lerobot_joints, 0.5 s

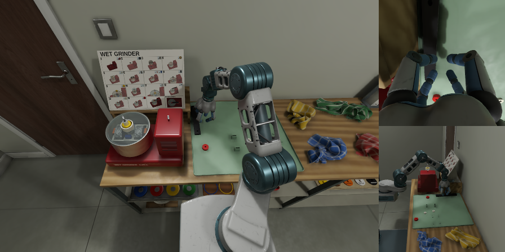R joints 26 -42 43 90 -5 42 145, 641 77 60, 5 9 -99, -58 -81 -10, 38, tips 0 -27 158, 29 0 158, 0 29 158, -29 0 157. Torso joints 590. Base. Camera 15 163 775, 62 0 -79, -1 -100 0
{"j1.pos": 26.1, "j2.pos": -42.2, "j3.pos": 42.7, "j4.pos": 90.5, "j5.pos": -5.4, "j6.pos": 42.5, "j7.pos": 145.2, "grip.pos": 23, "thumb_x.pos": 0.0, "thumb_y.pos": -27.3, "thumb_z.pos": 158.0, "index_x.pos": 29.0, "index_y.pos": 0.0, "index_z.pos": 157.5, "middle_x.pos": 0.0, "middle_y.pos": 29.3, "middle_z.pos": 157.7, "ring_x.pos": -29.1, "ring_y.pos": 0.0, "ring_z.pos": 157.5, "t1.pos": 590.3, "forward.pos": 0.0, "left.pos": 0.0, "turn_left.pos": 0.0}

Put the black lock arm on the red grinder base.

{"j1.pos": 34.0, "j2.pos": -49.2, "j3.pos": 35.4, "j4.pos": 106.1, "j5.pos": -12.8, "j6.pos": 28.5, "j7.pos": 139.1, "grip.pos": 5, "thumb_x.pos": 0.0, "thumb_y.pos": -12.3, "thumb_z.pos": 156.0, "index_x.pos": 13.4, "index_y.pos": 0.0, "index_z.pos": 155.6, "middle_x.pos": 0.0, "middle_y.pos": 13.0, "middle_z.pos": 155.8, "ring_x.pos": -13.5, "ring_y.pos": 0.0, "ring_z.pos": 155.6, "t1.pos": 590.3, "forward.pos": 0.0, "left.pos": 0.1, "turn_left.pos": 0.0}
